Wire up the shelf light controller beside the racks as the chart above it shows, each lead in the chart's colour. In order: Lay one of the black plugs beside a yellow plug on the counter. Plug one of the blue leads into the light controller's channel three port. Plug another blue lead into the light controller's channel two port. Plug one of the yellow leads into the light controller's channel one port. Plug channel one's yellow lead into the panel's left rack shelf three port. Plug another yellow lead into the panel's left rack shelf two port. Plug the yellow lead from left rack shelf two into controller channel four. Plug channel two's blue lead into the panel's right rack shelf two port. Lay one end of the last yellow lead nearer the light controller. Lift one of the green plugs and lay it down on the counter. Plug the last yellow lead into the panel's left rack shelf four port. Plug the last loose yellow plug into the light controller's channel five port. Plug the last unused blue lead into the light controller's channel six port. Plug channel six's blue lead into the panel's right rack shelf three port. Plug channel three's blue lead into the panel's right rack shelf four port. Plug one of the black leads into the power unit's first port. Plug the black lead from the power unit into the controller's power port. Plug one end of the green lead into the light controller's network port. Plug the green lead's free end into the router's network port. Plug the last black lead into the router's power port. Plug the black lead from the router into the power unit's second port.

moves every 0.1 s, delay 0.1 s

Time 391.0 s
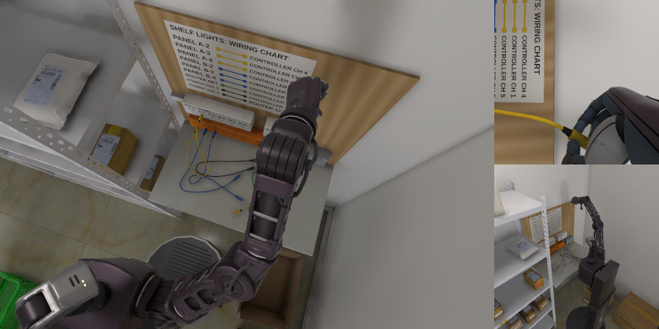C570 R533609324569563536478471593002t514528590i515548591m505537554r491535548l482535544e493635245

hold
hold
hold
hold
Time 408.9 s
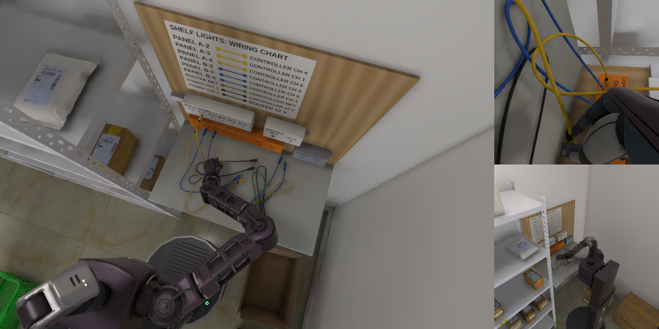C570 R470759343552570549433499574001t511529605i513549606m505537557r492535550l482534546e508696267

R477445503497493498500t502508498e490454507
R475447506497493497500t502509498i502490497m500500499r500500499l500500499e485453509
R473449509497492497500e482453508
R470453515497491497500t501506498i501493498
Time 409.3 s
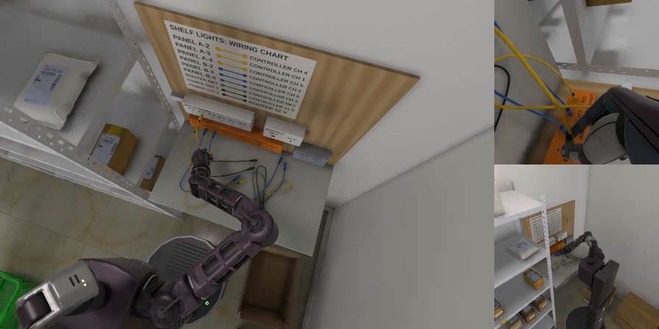C570 R461737345550570552425504567001t512529605i513548606m505537556r492535550l482534546e505678269

R468458523497490497500
R468470532496489496500m500500501r500500501l501500501
R470484541495488496500t501507498
R475500547495487496500t501508498i501492498
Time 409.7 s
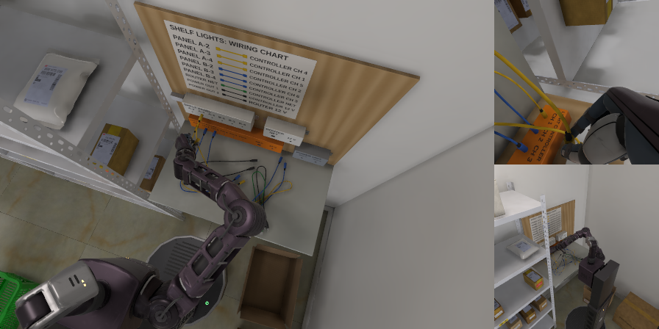C570 R449721354546570555417511555002t512528605i513548606m505537556r492535550l482534545e494663275

R482511550496486496500t501509498i501491497
R489516545497487496500i502490497m500500499r500500499l500500499e475529527
R496514533498490497500t502510497i502489496m500500498r500501498l500500498e487534520
R501510519498493498500
